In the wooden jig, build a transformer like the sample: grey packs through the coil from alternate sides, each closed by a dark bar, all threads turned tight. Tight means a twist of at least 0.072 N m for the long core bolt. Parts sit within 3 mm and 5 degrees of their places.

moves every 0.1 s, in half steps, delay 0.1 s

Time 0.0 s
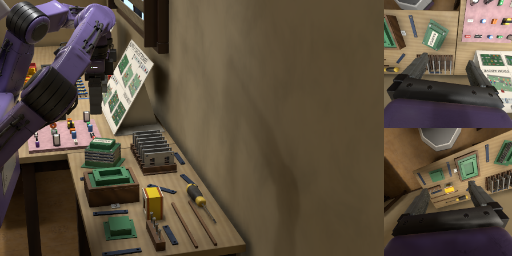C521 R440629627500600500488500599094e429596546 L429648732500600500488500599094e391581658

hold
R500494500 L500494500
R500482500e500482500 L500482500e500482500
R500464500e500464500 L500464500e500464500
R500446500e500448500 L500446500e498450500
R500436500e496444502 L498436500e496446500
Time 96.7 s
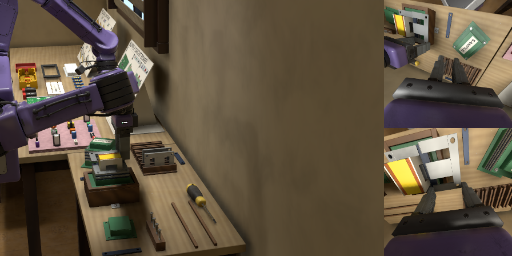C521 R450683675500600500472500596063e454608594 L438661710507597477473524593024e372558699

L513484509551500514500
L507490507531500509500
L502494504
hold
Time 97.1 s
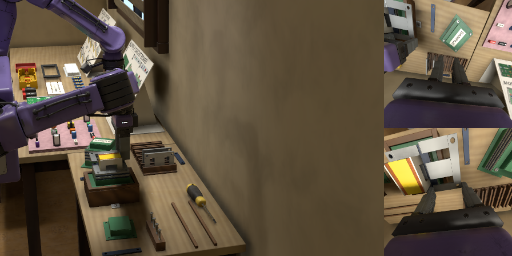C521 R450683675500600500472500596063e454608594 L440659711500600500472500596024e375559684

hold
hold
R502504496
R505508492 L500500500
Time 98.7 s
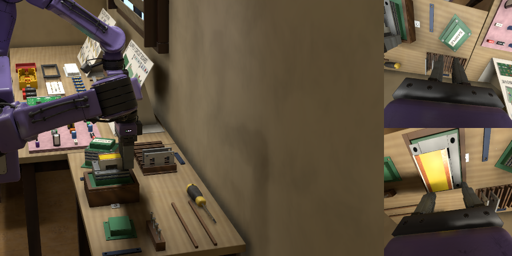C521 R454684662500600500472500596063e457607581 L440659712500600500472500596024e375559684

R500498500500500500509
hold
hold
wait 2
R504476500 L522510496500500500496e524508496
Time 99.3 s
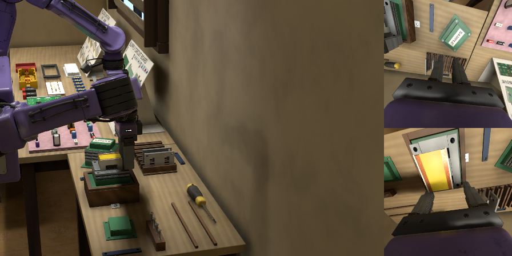C521 R454684662500600500472500596072e457607581 L440659712500600500472500596024e375559684

R508452497 L547522492e546518504
R518434475 L579536489e570528524
R525436446500500500460 L602546487e586542531
R525452414500500502460 L614552484
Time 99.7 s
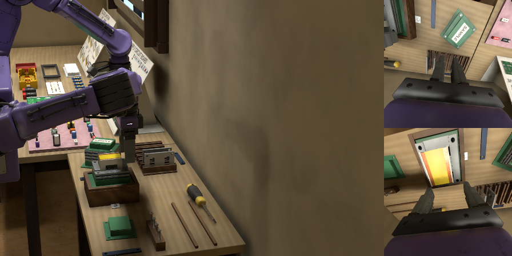C521 R456676660500600500472500596072e456603576 L449663710499600500472500596020e386563687

R525476392500500502466e493496391 L614558482
R523496377e488510381 L604570483e591570520
R523508373e482518378 L588580485e580572527
R521516373498502500500e474522381 L559580491
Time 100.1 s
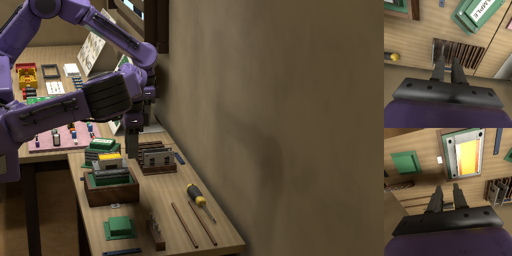C521 R461671641500600501472499596027e454603556 L468674708499600500472499596020e403575691

R519520375e466528383 L530570497
R517524375e458534384 L510544499
R517526373e451538393
R519532373e443542395
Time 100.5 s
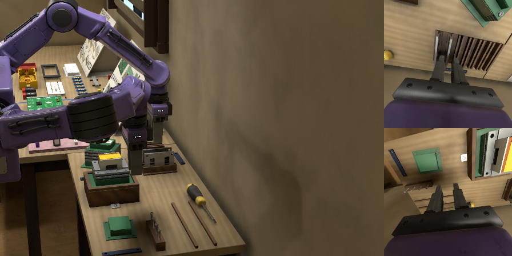C521 R465675620500600501473499596027e448609535 L474685707499600500472500596020e408581692

R519536377e436544400
R516542379e431548410
R516546381e429550420
R516556387
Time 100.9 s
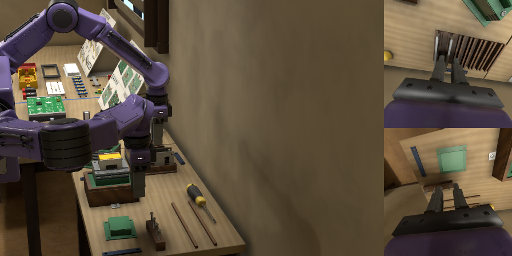C521 R468681598500600501473499596027e436617519 L474685707500600500472500596020e408581692

R515566399
R510568429
R505562460
R501540486
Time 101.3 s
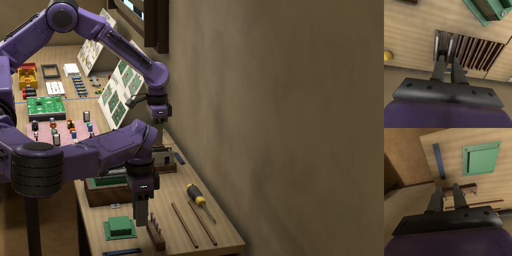C521 R471692583500600500473499596027e428623512 L474685707500600500472500596020e408581692

R498520496
hold
hold
R500500500
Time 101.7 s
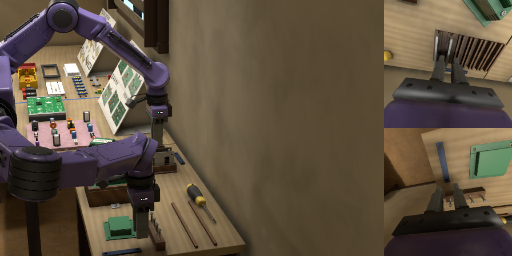C521 R471696582500600500473500596027e428624512 L474685707500600500472500596020e408581692

R500502500 L500504500
R500518498 L500518500
R500538498500502500500 L498534500
R500552498 L498546500
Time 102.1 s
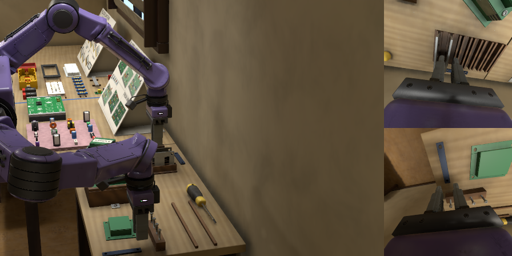C521 R471699581500600500473500596027e428624512 L474688707500600500472500596020e409582692

R500552498 L500546500
R500542498 L500536500
R500526500 L500524500
R498514500
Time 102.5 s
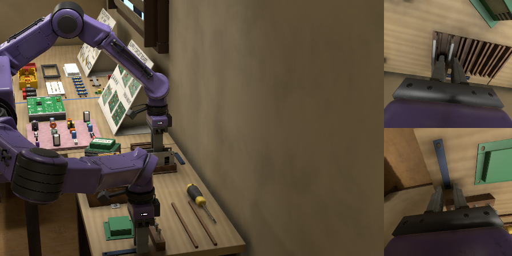C521 R471706581500600500474500596027e430625513 L474695707500600500472500596020e411586693

hold
hold
L500500500
R500498500500500500473 L500500500500500500480
hold
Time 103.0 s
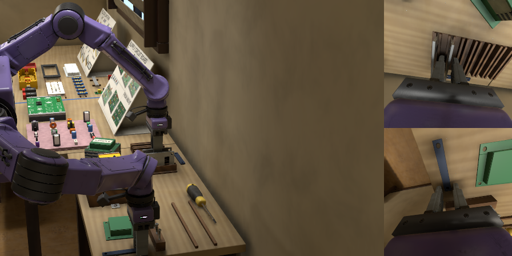C521 R471707581500600500474500596027e430625513 L474695707500600500472500596020e412586693

hold
hold
R500500500
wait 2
R499474506 L500482500
R499446516 L500462500
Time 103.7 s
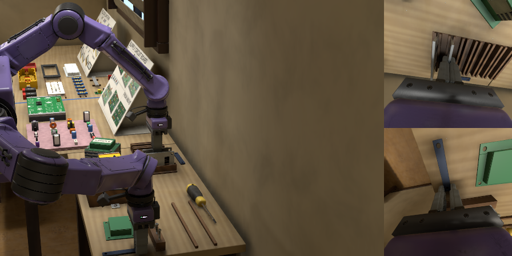C521 R471706581500600500474500596015e430625513 L474695707500600500472500596005e411586693

R496422546 L500440500
R490414575e541470534 L494430499496500500500
R487418601500498500500e561464555 L483434492476500494500
R486428615 L465446485453500488500
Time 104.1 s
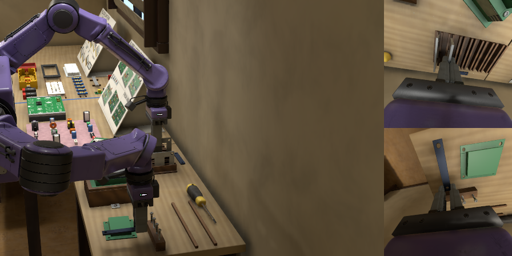C521 R470692592500600500473500596015e435620518 L473684706501600497472503596005e406579694

R485436625 L448458477433500482500
R485442629 L434466472423500479500
R483448631e563452606 L426472470420500477500
R483456631e556460615 L425474467420500477500
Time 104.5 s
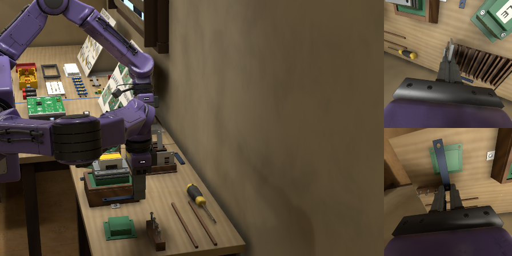C521 R467682614500600499473501596015e447611534 L463678702513589456475545586005e392575720

R483462633e548466619 L423476467420500477500
R482470635502498500500e540470624 L422476471420500479500
R480484635e531478627 L420476473420500479500
R481502631e525494627 L420474477420502477500
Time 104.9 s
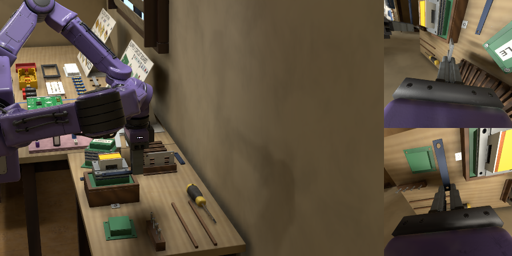C521 R464676638500600499472501596015e455605556 L449674697523557421484582554005e374587747

R483524603e518508598 L421474479422500477500
R488538569e512520567 L425474482424500477500
R493534534 L435476484435500482500
L451480490451500486500
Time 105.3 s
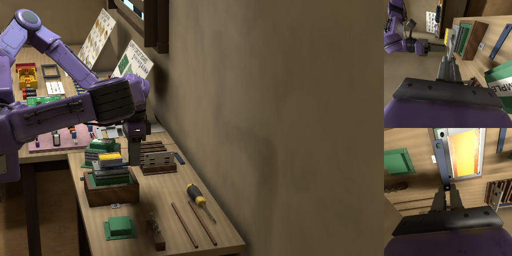C521 R461681652500600499472501596015e457607571 L436670693528513405496599513005e359608760

L470486493471500491500
hold
hold
hold
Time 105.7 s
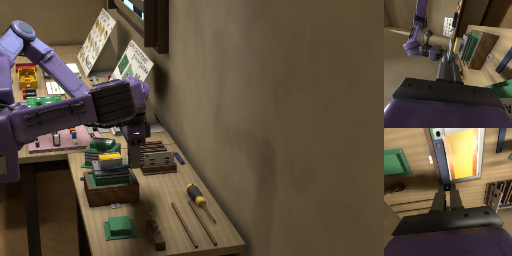C521 R461682653500600500472500596015e457607571 L433668693528500404500600500005e355613761

L500500500
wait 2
R500506502
R499510506
R497510506
R498506504
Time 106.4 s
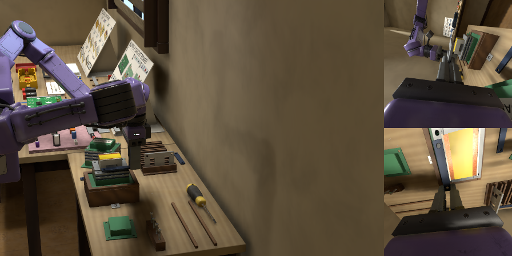C521 R461683653500600500472500596015e458608572 L433668693528500404500600500005e355613761

hold
R500502500500500500511
R500500500
hold
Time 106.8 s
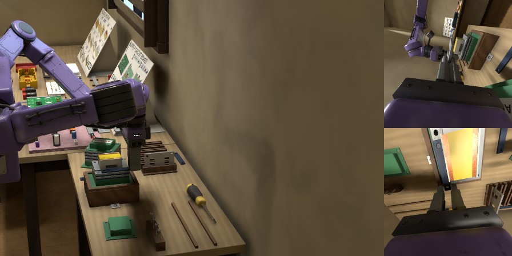C521 R461684653500600500472500596026e458608572 L433668693528500404500600500005e355613761

hold
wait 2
R515506511500500500540
R528514526500500500540
R522528544500500500528
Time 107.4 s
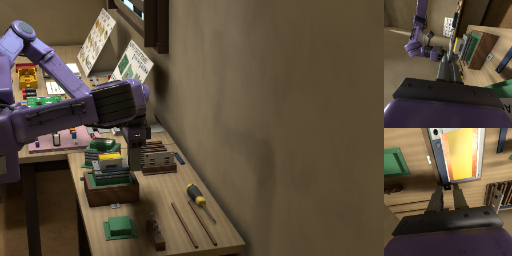C521 R462684654500600500472500596055e458609574 L433668693528500404500600500005e355613761

R504536552e504528552
R485530537
R475516516
R474504498
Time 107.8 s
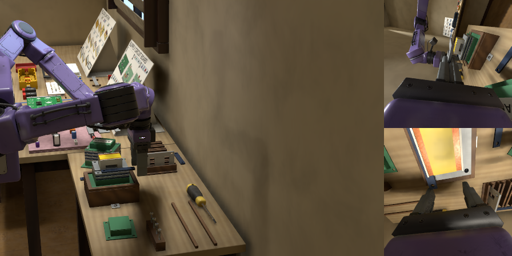C521 R462689662500600499472500596068e458612581 L433668693528500404500600500005e355613761

R474500494
R480500494
R486500497
R492500497
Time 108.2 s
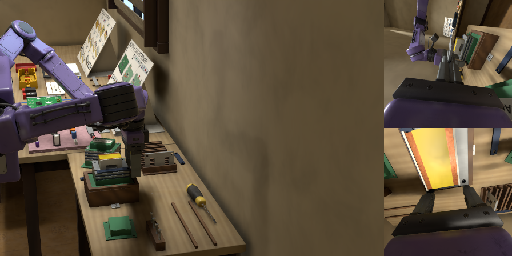C521 R458690661500600500472500596068e458611580 L433668693528500404500600500005e356613761

hold
hold
hold
R502500500500500500524
R504500500
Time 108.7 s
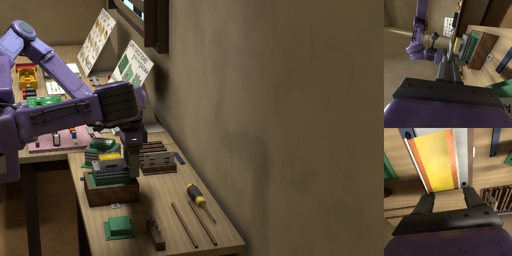C521 R458690661500600500472500596068e458611580 L433668693528500404500600500005e356613761

hold
R500498500
R484498495
R465498491e501498492
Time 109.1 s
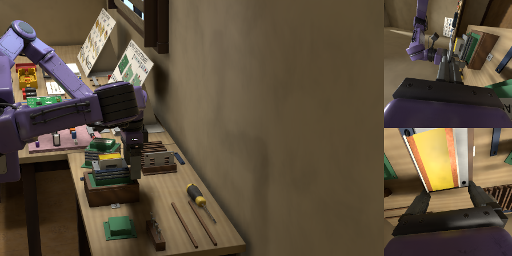C521 R458690661500600500472500596092e458611580 L433668693528500404500600500005e355613761

R443500483
R429500480
R433500480
R445500485e496488498
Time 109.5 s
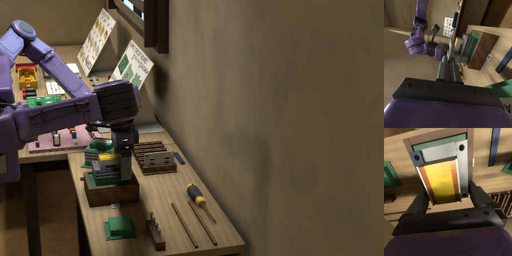C521 R450690659500600500472500596092e458609579 L433668693528500404500600500005e356613761

R469500491e498496500
Re500502498
R496498498
hold
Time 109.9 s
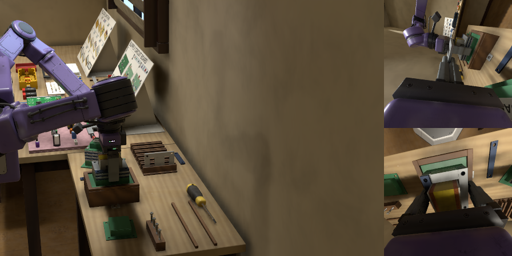C521 R443690657500600500472500596092e457608578 L433668693528500404500600500005e355613761

hold
R500500500500500500460
R500500500500500500460
R500500500500500500460
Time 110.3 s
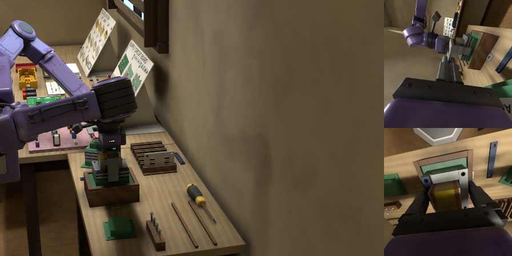C521 R443689656500600500472500596080e457608578 L433668693528500404500600500005e355613761

R500502500500500500490
R500502500500500500510
hold
hold
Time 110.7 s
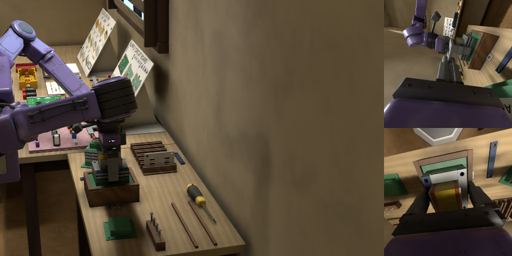C521 R443690656500600500472500596090e457608578 L433668693528500404500600500005e355613761

hold
R500476500
R500450500
R500416500e487458487
R500398504e483452488
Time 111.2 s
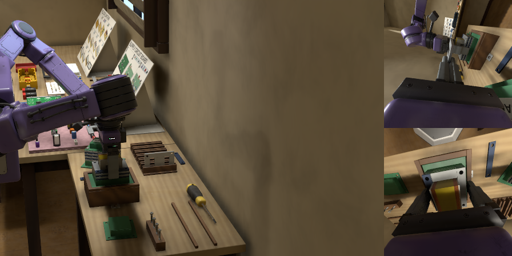C521 R443685656500600500472500596090e456604577 L433668693528500404500600500005e355613761

R500394528e481452512
R503400556500500500486e478458542
R505416583e478468572
R506428599e474478588
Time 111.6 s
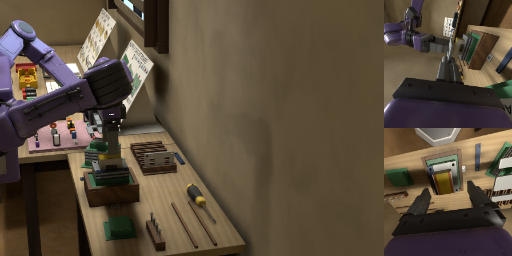C521 R444667662500600500472500596076e453596582 L433668692528500404500600500005e355613761

R505440609e469488600
R505452611e465498605
R506476613e463512607
R507500605e463526601
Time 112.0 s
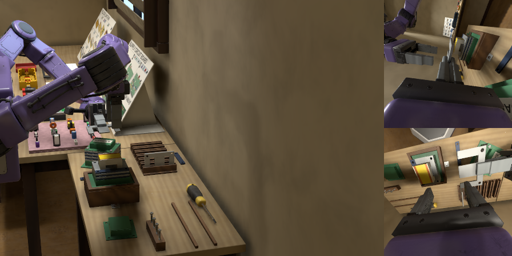C521 R444656681500600500472500596076e447595600 L433668693528500404500600500005e355613761

R506526575e476530572
R503540538e493530538
R501534512
R502520500
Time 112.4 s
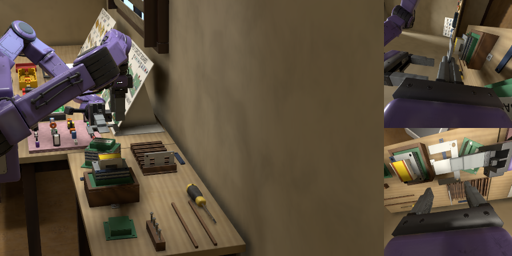C521 R445660694500600499472501596076e444600610 L433668693528500404500600500005e355613761

hold
R500502500500502500500
hold
hold
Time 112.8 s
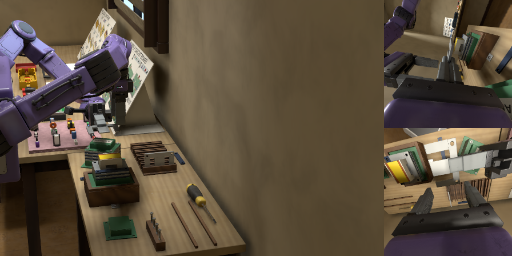C521 R445662694500600500472500596076e444600610 L433668693528500404500600500005e355613761

hold
hold
hold
R502518500
R502536500
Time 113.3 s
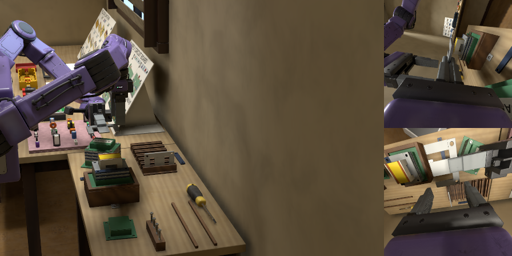C521 R445662694500600500473500596076e444601610 L433668693528500404500600500005e355613761

R502540500
R502530500
hold
hold
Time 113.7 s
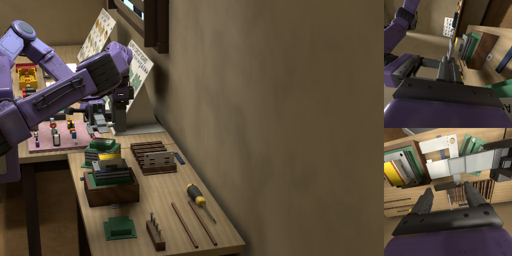C521 R446668694500600500473500596076e444603610 L433668693528500404500600500005e355613761

hold
R500500500500500500460
R500500500500500500460
R500500500500500500460
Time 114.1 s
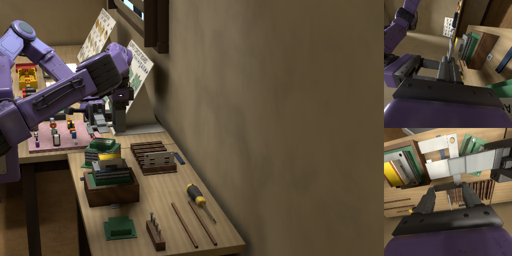C521 R446668694500600500473500596063e444603610 L433668693528500404500600500005e355613761

R498500500500500500490
R498500500500500500490 L500498500500500500519
R498500500500500500490
hold
R500498498
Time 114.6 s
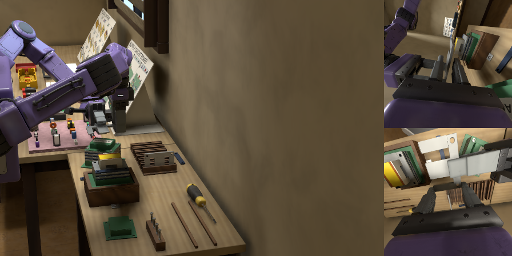C521 R445668694500600500473500596063e444603611 L433668693528500404500600500024e355613761

hold
L498500498
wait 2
L500500500
hold
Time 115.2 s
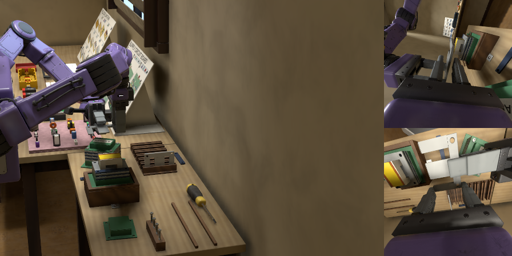C521 R445668694500600500473500596063e444603610 L433668693528500404500600500024e355613761

R498500498500494500500 L500500504
R487500485500472500500e513508483 L492500523
R475502468500446500500e523508466 L486502547504502500500
R461502444500412500500e537518447 L488510551518502506500
R454504426500388502500e542522433 L495520538537502511503
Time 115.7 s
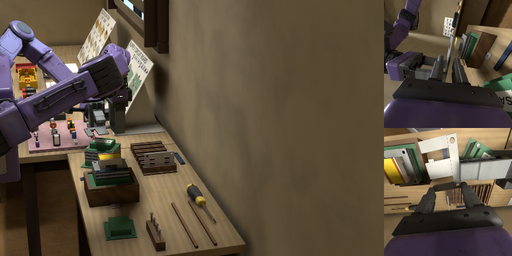C521 R443669690501600500453500588063e448604605 L431668698528501404500600501024e352613761

R453504412498374502500e545534424 L507532507557500517500
R458504406498368502500e541540423 L518540481572500522500
R462504402498366500500e535542423 L521544466582498525500
R468504401498366500500e531548420 L521544464586498525500
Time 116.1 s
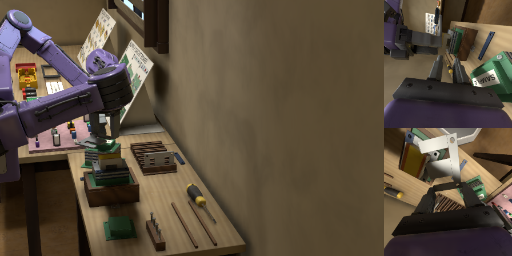C521 R435670676501600501405500532063e456611592 L433674699525536410489593535027e358595755

R471504399498366502500e527556418 L519544466586498523500
R475504399498366502500e521560418 L519544467586500523500
R481506398498366500500e513558419 L517546469584500523500
R487508398498366500500e507562414 L516548473584498523500
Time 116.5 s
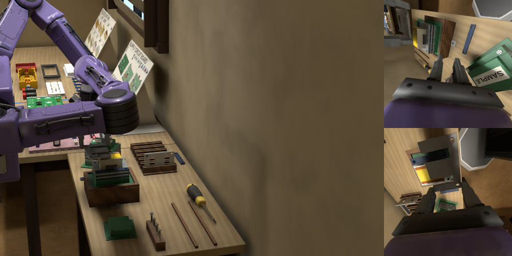C521 R430670658500600501412500453063e460621577 L436682693517579441476561576027e376572731

R495512397498366500500e500566412 L512550479584498523500
R502516402498366500500e491572413 L509550487580498523500
R523526420498366500500e485582420 L505550492563500517500
R541536445498374498500e479586440 L500548498541500510500e543528377
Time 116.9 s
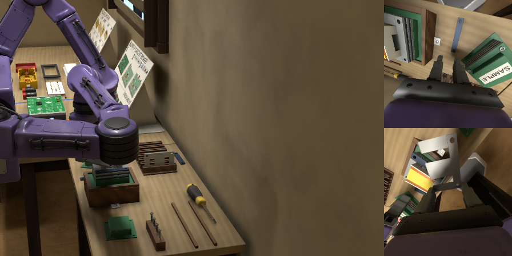C521 R430673641500600501474501403063e459634561 L439690690503599487470514594027e392567689

R538544481498406498500e482576472 L498534504520500504500e525522448
R521546508498446498500e488558501 L499518506508500501500e512510483
R507532515498476498500 L500504504
hold
